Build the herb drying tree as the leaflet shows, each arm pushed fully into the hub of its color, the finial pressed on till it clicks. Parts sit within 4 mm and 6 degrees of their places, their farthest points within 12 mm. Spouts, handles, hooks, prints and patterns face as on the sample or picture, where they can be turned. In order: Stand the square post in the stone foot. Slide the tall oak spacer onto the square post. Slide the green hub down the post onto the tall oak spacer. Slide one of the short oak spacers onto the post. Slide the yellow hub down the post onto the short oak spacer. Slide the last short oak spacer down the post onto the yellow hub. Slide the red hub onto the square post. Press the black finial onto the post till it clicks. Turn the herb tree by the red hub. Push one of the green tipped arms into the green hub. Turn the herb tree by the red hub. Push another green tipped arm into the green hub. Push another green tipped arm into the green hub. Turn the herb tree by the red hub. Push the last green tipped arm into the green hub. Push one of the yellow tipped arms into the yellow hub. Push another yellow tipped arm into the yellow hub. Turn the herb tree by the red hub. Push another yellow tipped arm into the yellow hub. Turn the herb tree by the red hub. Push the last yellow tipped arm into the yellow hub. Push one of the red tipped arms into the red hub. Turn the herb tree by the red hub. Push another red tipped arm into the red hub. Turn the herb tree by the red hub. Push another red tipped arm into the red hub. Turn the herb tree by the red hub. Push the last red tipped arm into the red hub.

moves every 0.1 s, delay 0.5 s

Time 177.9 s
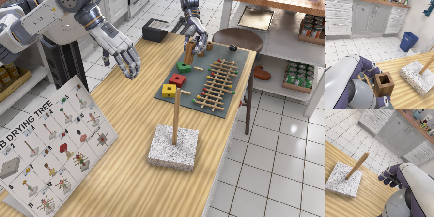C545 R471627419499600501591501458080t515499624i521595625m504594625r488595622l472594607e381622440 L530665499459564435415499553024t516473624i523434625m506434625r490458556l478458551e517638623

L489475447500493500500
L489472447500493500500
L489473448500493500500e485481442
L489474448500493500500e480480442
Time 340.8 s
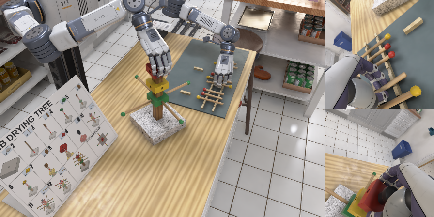C545 R499650450501600500561500421052t515513624i521582625m504578625r487578621l472576609e406628451 L567714507506600498532500595007t515465625i524443625m506442626r490460566l478461559e515658583

Lr500500497l501500498
Lm499512494l500500498
Lt502477490r500500497l500500498
hold
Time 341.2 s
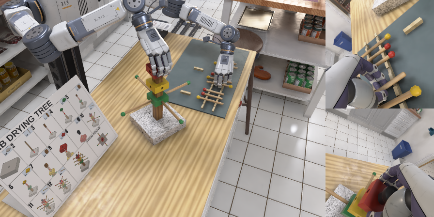C545 R499650450501600500561500421052t515513624i521582625m504578625r487578621l472576609e406628451 L567714507506600498532500595004t515462624i524443625m506443625r490460564l479461557e515658583

Lr500499497l500499498
L500499500e502495500
L500496500
L500491499r500499498l500499498
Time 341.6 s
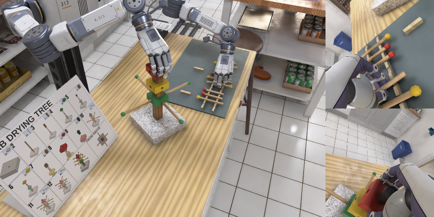C545 R499650450501600500561500421052t515513624i521582625m504578625r487578621l472576609e406628451 L567714507506600498532500595004t515462624i524443625m506443625r490460561l479461555e515658583

R500502500 L499486499
R500503500 L497481497499498500500
R500505500 L493477494498495500500i498512495r499499499l500499499
R501506500 L487473489496491499500
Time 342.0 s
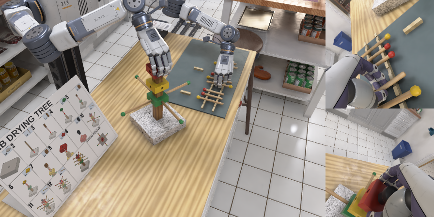C545 R499650450501600500561500421052t515513624i521582625m504578625r487578621l472576609e406628451 L567714507506600498532500595004t515462624i524443625m506443625r490459558l479460553e515656583

L481471483494488498500
L476470479492485498500
Rt505535491i500480497 L473470477492483499500
Rl500498500 L472470476491482499500e503486519
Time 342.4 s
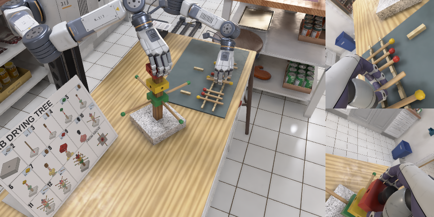C545 R499650450501600500561499421052t515513624i521582625m504578625r487578621l472576609e406628451 L565707505507600497529501596004t515462624i524443625m506443625r490458556l478459551e517654587

L471470475491482499500e502484514
L471471475491482499500e502483506
L470472474491482499500
L469474473491482499500
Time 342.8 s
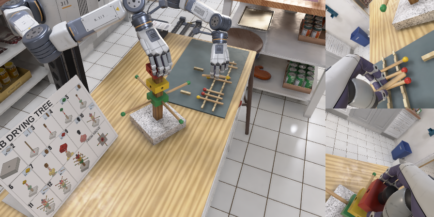C545 R499650450501600500561499421052t515513624i521582625m504578625r487578621l472576609e406629451 L557695498511599490511509599004t515462624i524443625m506443625r490458556l478458551e518651598

L468477471491482499500
L468480471492482498500
L467480470491481498500
L468482470491482498500
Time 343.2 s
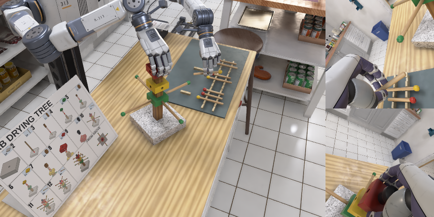C545 R499650450501600500561499421052t515513624i521582625m504578625r487578621l472575609e406629451 L545683488517597481487521597004t515462624i524443625m506443625r490458556l478458551e519645601

Rt505535491l501500500 L468483470491482499500
L470485473493485499500
L473488477494488499500e491499464
L481492483496492499500e493495474
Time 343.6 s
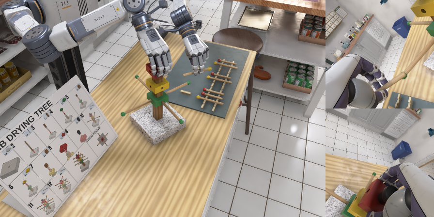C545 R499650450501600500561499421052t515513624i521582625m504578625r487578621l472575609e406629451 L532674477525594475465533588004t515462624i524444625m506443625r490458556l478458551e519644593

L488496489498495499500e495496483
L495499494e497500491
L499501497
hold
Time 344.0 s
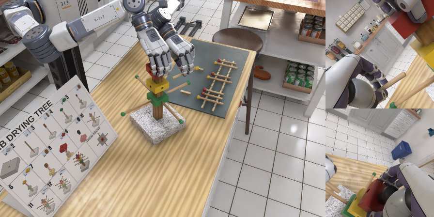C545 R499650450501600500561499421052t515513624i521582625m504578625r487578621l472575609e406629451 L520668466532590471449542575004t515462624i524444625m506443625r490458556l478458551e516645579

hold
hold
hold
hold
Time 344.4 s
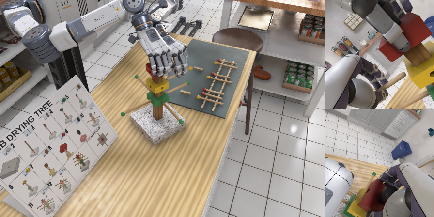C545 R499650450501600500561499421052t515513624i521582625m504578625r487578621l472575609e406629451 L517666463534589471446544571004t515462624i524444625m506443625r490458556l478458551e514644574

L502502499
hold
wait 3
L499501499500501501500
L497501499500502501500
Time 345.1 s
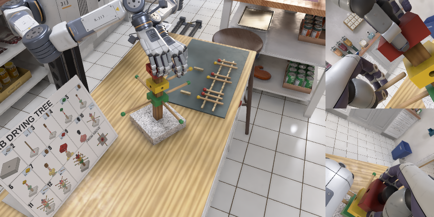C545 R499650450501600500561499421052t515513624i521582625m504578625r487578621l472575609e406629451 L517667463534589471446544572004t515462624i524444625m506443625r490458556l478458551e514645574

L496501498500502501500
L495501497
L495501496
L496501496
L497501496t503478491i497512495r500499500
L496501496
